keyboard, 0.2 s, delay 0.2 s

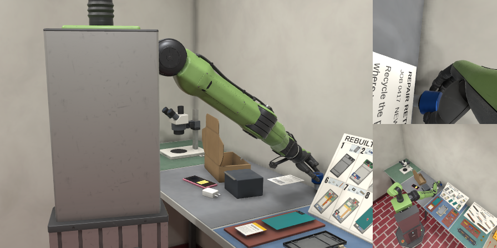R 500 490 1465, 69 70 -19, 28 -2 96, 37, tips 15 20 124, 24 72 125, 6 72 125, -10 40 60. Base. Camera 561, 0 19 98, 100 0 0

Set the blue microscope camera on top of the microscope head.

> a21 r24 w23 l1 x14 ring 0 1 -2
